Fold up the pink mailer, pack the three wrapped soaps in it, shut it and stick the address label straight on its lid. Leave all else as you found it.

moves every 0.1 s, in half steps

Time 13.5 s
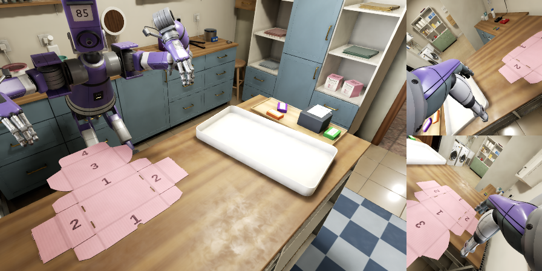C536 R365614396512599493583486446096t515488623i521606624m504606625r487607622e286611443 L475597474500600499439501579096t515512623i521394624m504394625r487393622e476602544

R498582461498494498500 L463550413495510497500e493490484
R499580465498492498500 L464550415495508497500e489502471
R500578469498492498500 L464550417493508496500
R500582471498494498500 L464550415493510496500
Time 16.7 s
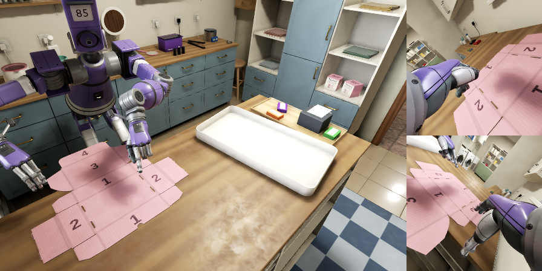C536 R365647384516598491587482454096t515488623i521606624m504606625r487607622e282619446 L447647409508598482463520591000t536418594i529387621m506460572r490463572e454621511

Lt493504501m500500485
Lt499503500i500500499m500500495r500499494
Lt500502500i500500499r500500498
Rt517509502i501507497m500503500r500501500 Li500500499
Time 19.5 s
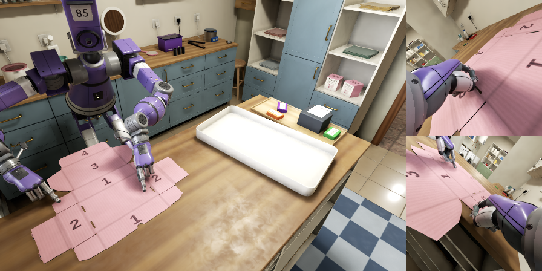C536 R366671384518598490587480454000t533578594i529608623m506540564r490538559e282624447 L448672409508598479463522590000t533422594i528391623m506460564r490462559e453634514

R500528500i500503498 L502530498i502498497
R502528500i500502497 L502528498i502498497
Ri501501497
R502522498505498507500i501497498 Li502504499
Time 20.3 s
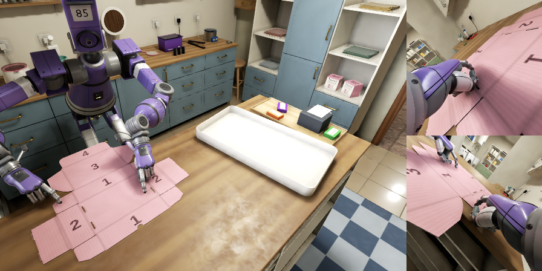C536 R366673383519598491586479454000t533578594i530614616m506540564r490538559e282625447 L448674410508597479463523590000t533422594i530383616m506460564r490462559e453636515

R549512459i500495503e560520467 L507508565508502502500i500508504
R562512453501500504500e575524460 L509506577510502502500i500510505
R566514456i499495504 L503506576i500512506
R567514461 L498506571508500502500i500513506
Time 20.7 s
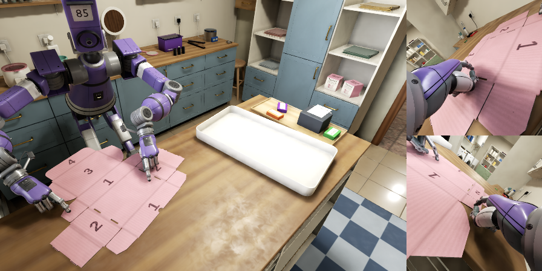C536 R379673373520597490586478455000t533578594i530613618m506540564r490538559e295629441 L450673425508598481463521591000t533422594i530383617m506460564r490462559e463637526

R570514467501500506500i499495504 L495506566508500502500i500513506
R573516474501500504500i498494503 L491508564509500504500i499513506e525498540
R575516481i498494503 L486510560e521496537
R576516487501500506500i498495503 L481510555i498513506
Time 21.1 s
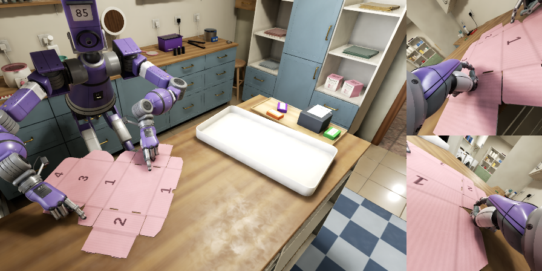C536 R394673368521597490586476455000t533578594i529613619m506540564r490538559e310632436 L447673438507598482462519591000t533422594i530384618m506460564r490462559e468638536

R575516493501500506500 L480510551508500502500
R574516497i499493504 L478510547510500502500i498514506
R575516501501500506500i499491504 L477510544i498517506
R572516506499500506500i499489504 L474510540510502502500i498518507
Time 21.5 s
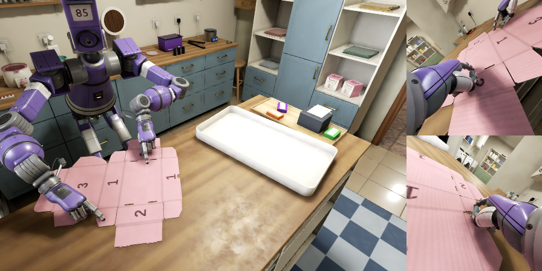C536 R410673367522597489586475455000t533578594i529612621m506540564r490538559e325632434 L443672448507598483462518591000t533422594i529385619m506460564r490462559e471639541

R571518512 L472512537i498519507
R564518515 L471514531509500504500e502500502
R564520517503500507500i499492503 L470514529i499518506
R559520520 L472514525
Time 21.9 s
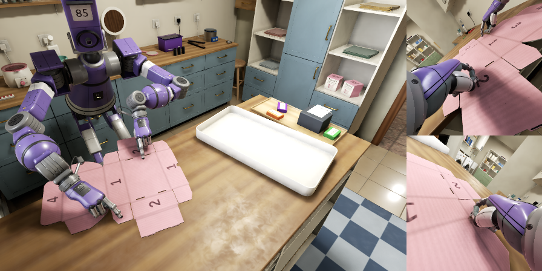C536 R423673370524596488586474455000t533578594i528609622m506540564r490538559e335633435 L437672454506599484462517591000t533422594i528386621m506460564r490462559e471639543

R558520524503500507500 L471516521510502502500i500518505
R553520523e544492507 L472516517i500518505
R549520522501500506500 L474516517
R530520514i501494502 L483516513510502502500i501519505
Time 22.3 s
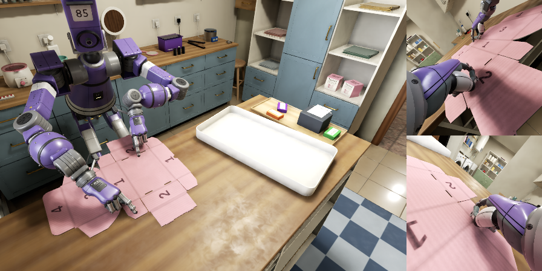C536 R434673375525596487585472455000t533578594i528608622m506540564r490538559e343632436 L432672457506599485462516591000t533422594i528387621m506460564r490462559e471641542

R511520506
R504520503i501495502 Li501520505
Li501521505
R504518503i502496501 L498514502i500522505
R509506498 L502504492i500522505
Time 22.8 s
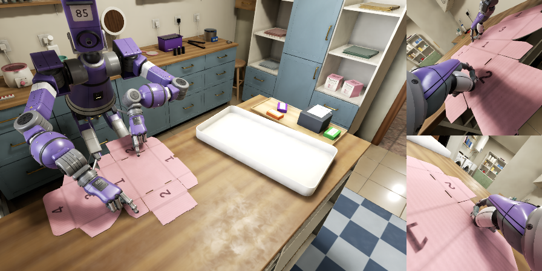C536 R434673375525596487585472455000t533578594i528608622m506540564r490538559e343632436 L432671457506599485461516591000t533422594i529389621m506460564r490462559e470640542

R513490495i502497501 L505492485i500522505
R511476496i501499501 L506480489
R498468500 L506474491i499516502
R461474512501500504500i499503499 L527478467e499476484
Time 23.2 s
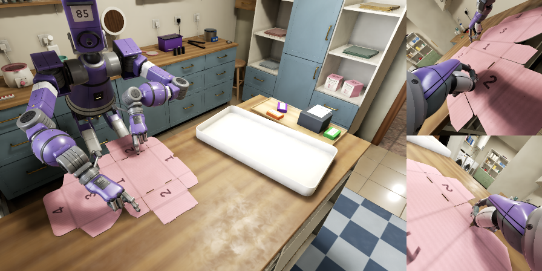C536 R435669374522597489586475455000t533578594i530605623m506540564r490538559e346629436 L433668454505599488462513592000t533422594i528410625m506460564r490462559e470638539

R424488523503500505500i499504498 L552488433498500498500i500492499e496478479
R405498528 L564496417496500497500i500484498e493486476
R404496530504500503500 L566498415494500499500i500484497e488490471
R406496532 L566496417494500499500i500488497e484490466
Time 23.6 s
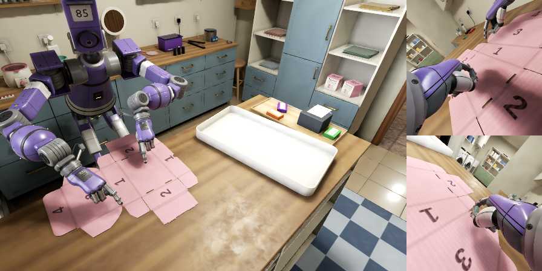C536 R418667380520598489586478455000t533578594i529609621m506540564r490538559e324629434 L445666438506599487462515591000t533422594i528398624m506460564r490462559e469634534

R404496532503498505500 L566496417493500496500i501492498e481490462
R404498532 L561508422e477496461
R404494530504500503500 L553518431495500497500e475500464
R404496530504500503500 L533514460
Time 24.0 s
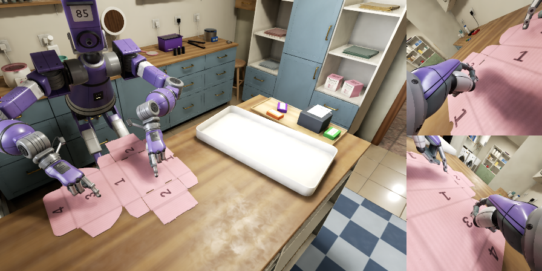C536 R397666386517598490587480455000t533578594i529609621m506540564r490538559e302627437 L458667422507598484463518591000t533422594i529390622m506460564r490462559e464633525

R406496530504500503500 L511506488
R404496532503500505500
R408496530 L500500500498500500500
R413506527
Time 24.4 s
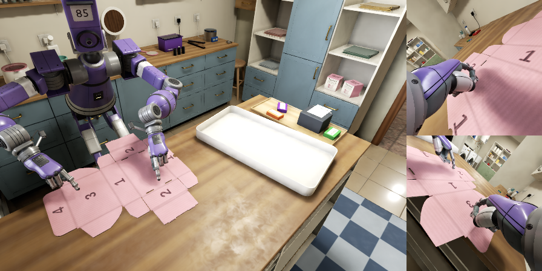C536 R377665393515598491587483454000t533578594i529609621m506540564r490538559e284622445 L460668420508598482463519591000t533422594i529390622m506460564r490462559e463633524

R428520524504498503500 L500502500
R458528514 L500514500
R485530505 L500524500
R500524500 L500524498
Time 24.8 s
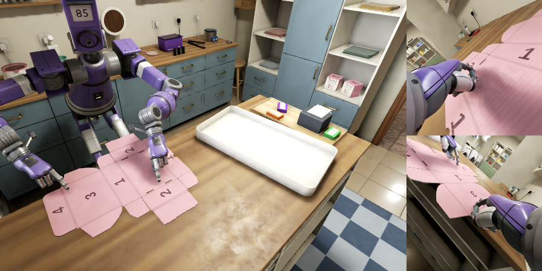C536 R367670397514599493588484455000t533578594i529609621m506540564r490538559e277619451 L460671420508598482463519591000t533422594i529390622m506460564r490462559e463634525

R500520498 L500520500
R500518500 L500520500
R503522495 L501522504i500501500
R520520469 L509520526
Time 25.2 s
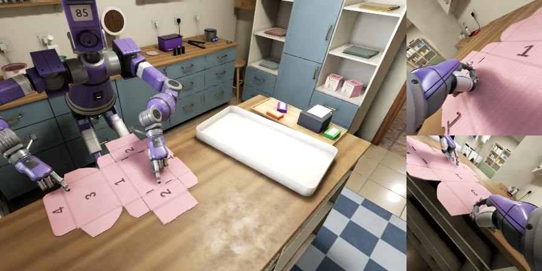C536 R367672396516598492587482455000t533578594i530611620m506540564r490538559e277620451 L459672420508598480463522590000t533422594i529386620m506460564r490462559e463636525

R540520445502500502500e552524464 L514518550506500501500i500504501
R550520437 L513512558i499506502
R550518443501502506500i497497502 L507510555507500504500
R553516448501502506500i497496502 L503508554i499510504e522496541
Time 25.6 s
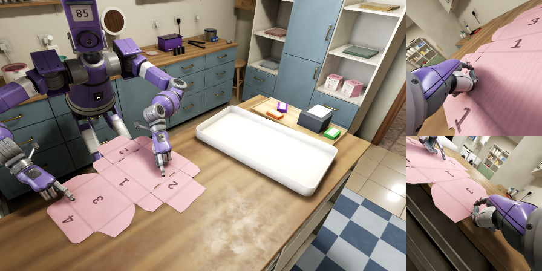C536 R376673385518598492587480455000t533578594i530615619m506540564r490538559e288625443 L462673431508598481463521590000t533422594i529382617m506460564r490462559e468638535

R557516452499502504500 L500508553508500502500i500511505e520494541
R560516457i497493503 L496510550i500511505e517498538
R563516462i497492503 L494510550i499512505
R566516466501500504500i498492504 L490510547507500504500i499513505
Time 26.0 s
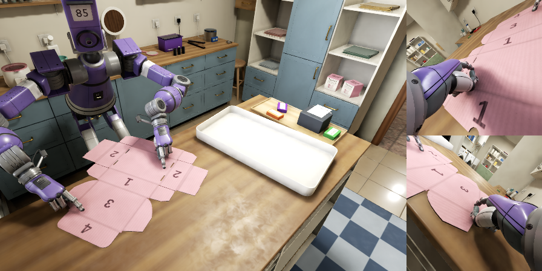C536 R389673375519598491587479455000t533578594i529615619m506540564r490538559e302629438 L461673442508598482463520591000t533422594i530383618m506460564r490462559e472637544

R569516469i498492504 L489510547i499514506
R571518473i498491504 L487510544i499514506
R569518479499502506500 L485510542508500502500i498515506
R570518486i498490504 L482512539i498517506
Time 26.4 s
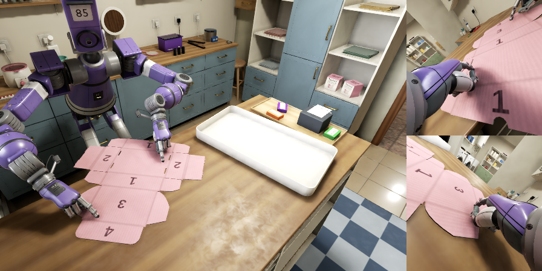C536 R404673370521597490586477455000t533578594i529613620m506540564r490538559e319631434 L459672451507598483462519591000t533422594i530385619m506460564r490462559e475638551

R569518490501500506500i498490504 L480512537i498518506
R571520494501500506500i498490504 L481512535510500502500i498519506
R570520498i498490503 L479512533i498519506e505494513
R569522500501502506500i498490503 L476514530i498519506
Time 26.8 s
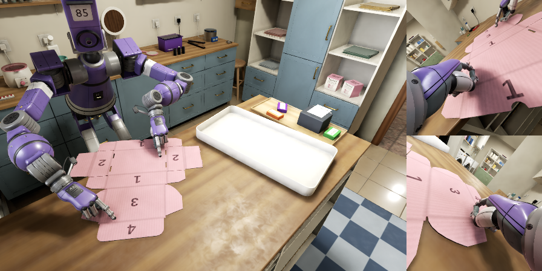C536 R418673369522597489586475456000t533578594i529610622m506540564r490538559e334631434 L454672458507598484462518591000t533422594i529388621m506460564r490462559e476637555

R569522504i498492502 L476516530507502504500i498519505
R566522507501500506500 L476516526509502504500
R565524511 L475516523
R560522514 L475516522i499518505
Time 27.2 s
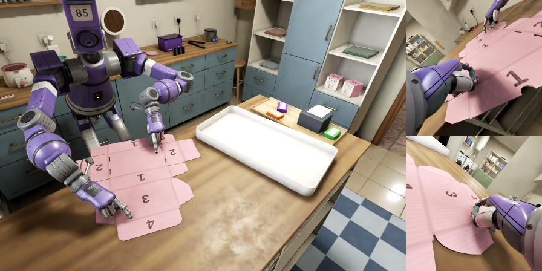C536 R432673370524596489586473456000t533578594i528607622m506540564r490538559e348630437 L450671463506599484462517591000t533422594i528390621m506460564r490462559e476638557

R558522518i499495502 L476518520
R555522521 L476518516
R553522523501502506500i500495502 L477518514510502502500i500517504
R550522524i501496501 L477518514512502502500i501517504
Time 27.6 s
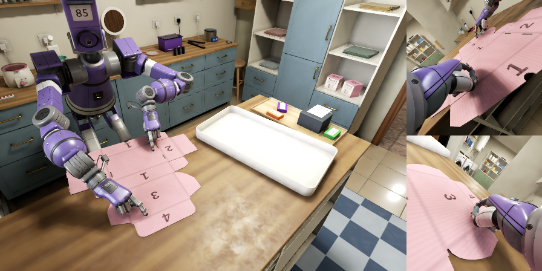C536 R443673373525596488585472455000t533578594i526607622m506540564r490538559e359629441 L445671466507599484462517591000t533422594i527390622m506460564r490462559e476639557

R544522523i502497501 L477518512
R527522516 L484518509509502504500
R510520510 Li502518504
R501520506i501497501
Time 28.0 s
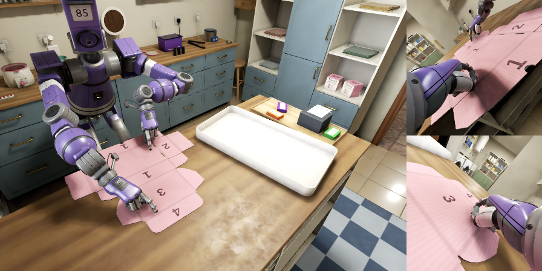C536 R450673376525596487585472455000t533578594i528608622m506540564r490538559e366628444 L443671467506599485461516591000t533422594i527390621m506460564r490462559e475639557

Ri502497501
R503520507i502497501 Li502517504
R508520510 L491520502
R515520515i501497502 L485520503
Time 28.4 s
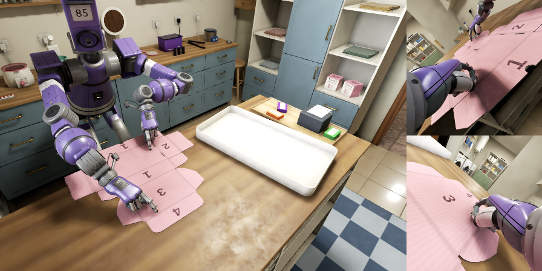C536 R450673376525596487585472455000t533578594i529609621m506540564r490538559e367627444 L442671467506599485461516591000t533422594i528391621m506460564r490462559e475639557

R515518515i501497502 L483520503
R514518513i501497502 L483520503510504502500i502516504
R508518510i501497502
Li503516504
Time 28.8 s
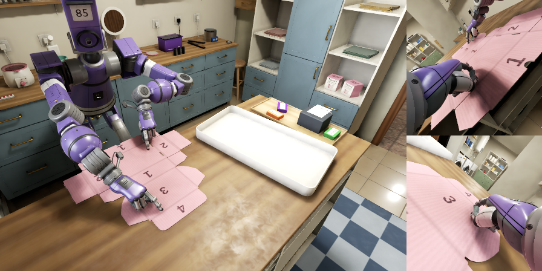C536 R453673378525596488585472455000t533578594i529611621m506540564r490538559e371626447 L440671467506599485461516591000t533422594i528391621m506460564r490462559e475640555

hold
Ri500494502
hold
R499518506
Ri500495501
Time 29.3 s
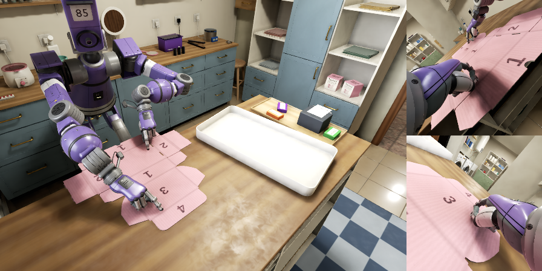C536 R453673378525596487585472455000t533578594i529611622m506540564r490538559e371626447 L440671467506599485461516591000t533422594i528391621m506460564r490462559e475640555

Ri501496501
hold
Re511508508 Li503515505
Ri500495502
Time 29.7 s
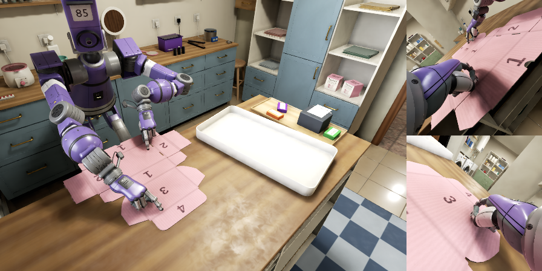C536 R453673378525596488585472455000t533578594i529611621m506540564r490538559e371627447 L440671467506599485461516591000t533422594i529391622m506460564r490462559e475640555

Ri501494502
Li503514504
Re512504511
hold
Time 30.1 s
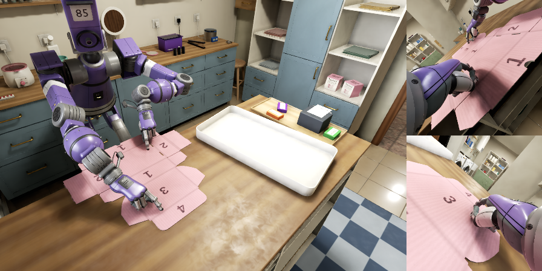C536 R453673378524596488585473455000t533578594i529611621m506540564r490538559e372628447 L440671467506599485461516591000t533422594i529391622m506460564r490462559e475640555

Ri500494502
Ri500493502e513500509
Le501494494
Li502514503
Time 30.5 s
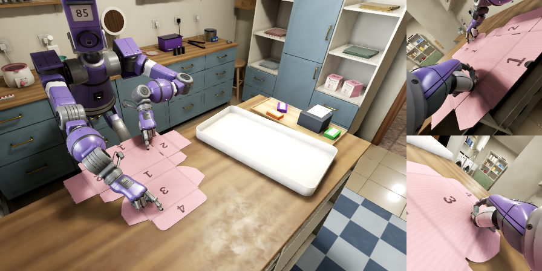C536 R453673378524596487585473455000t533578594i529611620m506540564r490538559e373629449 L440671467506599485461517591000t533422594i529391622m506460564r490462559e475639555

Ri500492503e511496506 Li502513503
hold
Li502514503
R499508504 L499508496
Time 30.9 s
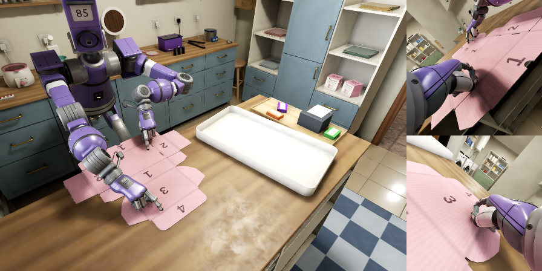C536 R453673378524596487585473455000t533578594i529611621m506540564r490538559e374629449 L440671467506599485461516591000t533422594i529391621m506460564r490462559e475639555

R504494503e507466497 L507494487
R504480503i500492503e507454493 L507480485
R502470502e504470499 L503472495i501508502
R490468498502500498500i500500501e499528504 L498476500504506501500i499499500
